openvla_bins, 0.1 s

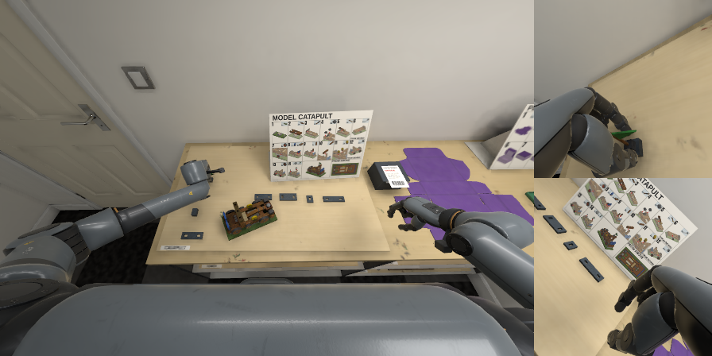R 423 135 575, 0 55 83, -26 -80 53, 13, tips 17 26 124, 25 67 125, 6 44 75, -13 40 67. L -270 -4 821, 0 54 84, 36 79 -50, 9, tips 17 -29 124, 25 -64 125, 6 -44 75, -13 -40 67. Base. Head 0 56. Camera 714, 0 -56 -83

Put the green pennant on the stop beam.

128 128 128 128 128 128 36 128 128 128 128 128 128 128 128 128 128 128 128 128 128 128 128 128 128 4 128 127 128 128 128 128 128 128 128 128 128 128 128 128 128 128 128
